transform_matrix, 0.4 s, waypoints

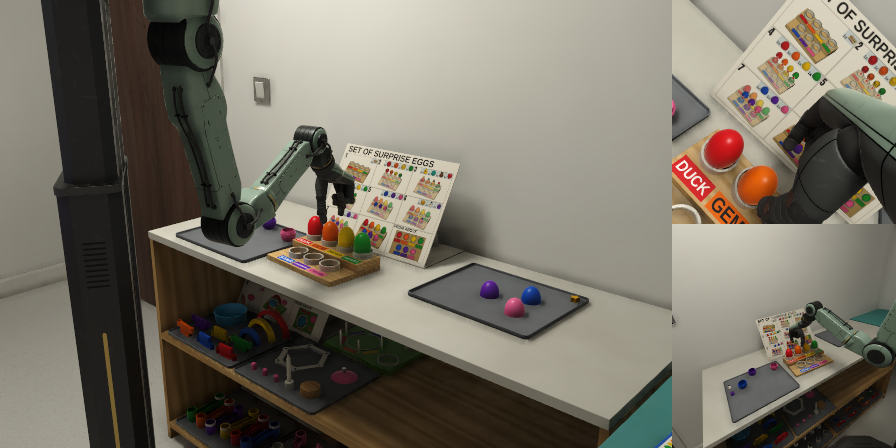R 455 374 887, 0 -1 -100, 73 68 0, 42, tips 20 14 148, 19 97 150, 8 52 90, -13 48 79. Camera 45 -1455 1468, 21 93 -31, 97 -23 -1
matrix: -0.679 0.734 0.001 0.455 0.734 0.679 -0.006 0.374 -0.005 -0.004 -1.000 0.887; gripper: 0.042; thumb: 0.020 0.014 0.148; index: 0.019 0.097 0.150; middle: 0.008 0.052 0.090; ring: -0.013 0.048 0.079

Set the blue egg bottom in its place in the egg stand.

matrix: -0.835 0.551 0.004 0.384 0.551 0.835 0.001 0.497 -0.003 0.003 -1.000 0.874; index: 0.019 0.097 0.149
